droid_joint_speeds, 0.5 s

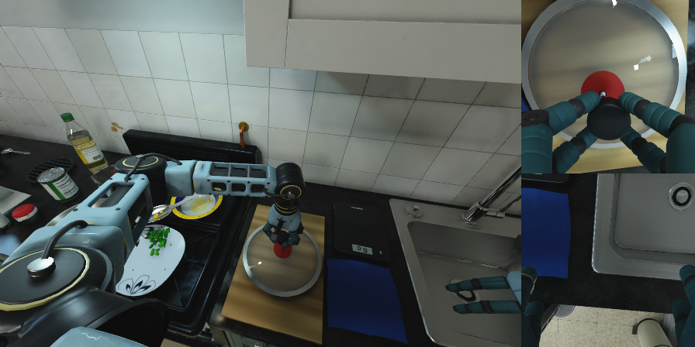R joints 58 58 -56 106 73 -90 106, 499 -260 193, 16 8 -98, 43 -90 -1, 112, tips 18 -71 128, 19 71 128, -19 71 129, -19 -71 128. L joints 67 48 -81 105 -107 86 156, 452 183 111, 0 0 -100, -16 99 0, 16, tips 19 17 129, 19 -15 130, -19 -16 130, -19 18 130. Torso joints 858. Base. Head 33 41. Camera 125 45 660, 63 41 -66, 54 -84 0

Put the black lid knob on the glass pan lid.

[0.00, 0.00, 0.00, 0.00, 0.00, 0.00, 0.00, 0.00, 0.000, 0.000, 0.000, 0.000, 0.000, 0.000, 0.000, 0.000, 0.000, 0.000, 0.000, 0.000, -0.01, 0.00, 0.00, 0.01, -0.01, 0.00, 0.01, 0.99, 0.001, 0.007, 0.004, 0.000, -0.012, 0.008, 0.000, -0.013, 0.008, 0.000, 0.013, 0.007, 0.000, 0.000, 0.000, 0.000, 0.00, 0.00]
